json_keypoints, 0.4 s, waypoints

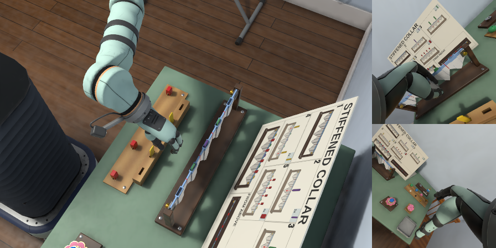R 467 -288 384, 0 0 -100, 100 0 0, 81, tips 13 -10 103, 18 89 104, 3 90 105. L 622 94 135, 14 -1 -99, -98 -11 -13, 7, tips 13 -25 104, 13 -52 105, 6 -36 63. Camera 819 -183 904, -22 40 -89, 88 48 0
{"right": {"points": [467.1, -287.9, 503.7, 416.7, -287.6, 383.8, 517.3, -287.5, 383.7], "thumb": [12.6, -10.3, 103.3], "index": [17.8, 89.0, 104.3], "middle": [3.4, 89.6, 105.3]}, "left": {"points": [605.8, 94.3, 253.8, 608.8, 92.0, 133.1, 635.3, 95.1, 136.7], "thumb": [12.6, -24.6, 104.5], "index": [13.0, -52.1, 105.1], "middle": [5.7, -36.3, 62.7]}}

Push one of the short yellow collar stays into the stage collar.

{"right": {"points": [468.4, -287.2, 503.0, 417.7, -286.9, 383.1, 518.3, -287.0, 382.8]}, "left": {"points": [561.5, 101.7, 206.2, 558.1, 99.9, 85.5, 584.8, 102.7, 87.8], "index": [12.7, -53.1, 104.9], "middle": [5.7, -36.2, 62.7]}}
